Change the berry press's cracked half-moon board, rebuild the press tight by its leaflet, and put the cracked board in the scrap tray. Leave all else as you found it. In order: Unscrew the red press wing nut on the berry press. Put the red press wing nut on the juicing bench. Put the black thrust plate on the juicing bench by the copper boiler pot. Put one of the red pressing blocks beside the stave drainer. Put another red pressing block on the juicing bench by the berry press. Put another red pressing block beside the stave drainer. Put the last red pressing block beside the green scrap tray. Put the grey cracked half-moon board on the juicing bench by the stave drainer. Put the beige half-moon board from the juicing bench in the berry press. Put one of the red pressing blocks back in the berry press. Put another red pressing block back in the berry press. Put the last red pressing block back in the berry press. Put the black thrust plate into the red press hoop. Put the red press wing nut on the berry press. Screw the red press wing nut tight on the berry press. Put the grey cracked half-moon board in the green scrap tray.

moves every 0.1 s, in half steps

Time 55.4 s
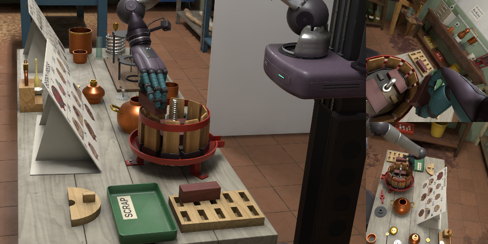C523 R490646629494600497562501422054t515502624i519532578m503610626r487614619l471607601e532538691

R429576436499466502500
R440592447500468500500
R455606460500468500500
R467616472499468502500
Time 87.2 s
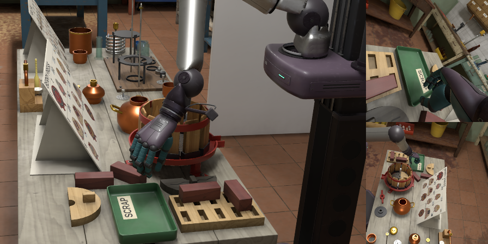C523 R493678589489599506446499416026t515526624i521567625m504567625r488567621l472570609e517559667

R366506451497412497500
R372506453499416498500
R382508455501420496500
R395510461501428496500
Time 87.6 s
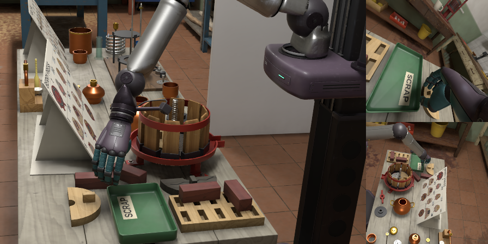C523 R470680580490599500493499400026t515526624i521567625m504567625r488567621l472570609e516564652

R409510470503438497500
R439506480502458499500
R467502491500478500500
hold
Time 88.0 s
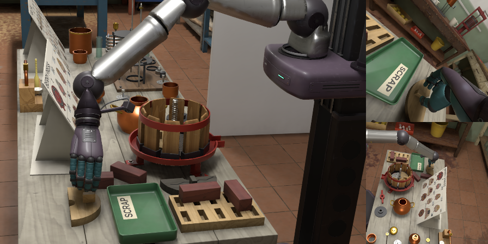C523 R458682575492600498522500402026t515526624i521567625m504567625r488567621l472570609e514581644

hold
R501496502
R501496502500500500500
hold
R501498502
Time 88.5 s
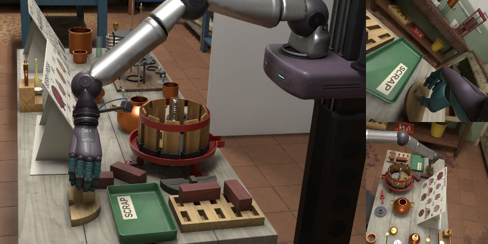C523 R458681575492600498522500403026t515526624i521567625m504567625r488567621l472570609e514582644

hold
R502504501
R500518500
R500534500
R500540500
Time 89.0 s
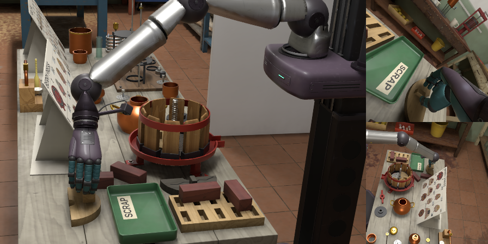C523 R458684575492600498522500403026t515526624i521567625m504567625r488567621l472570609e514585643

R501536502
R501522502
hold
hold
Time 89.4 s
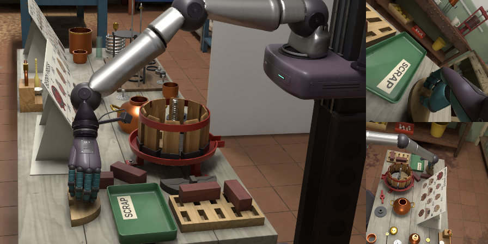C523 R457689575492600498523500403026t515526624i521567625m504567625r488567621l472570609e514589643

hold
Rt500503500i500499500m500498500r500498500l500497500
Rt500505500i500496500m500495500r500496500l500495500
Rt500505500m500495500r500496500l500494500
Rt500504500i500496500m500495500r500496500l500494500
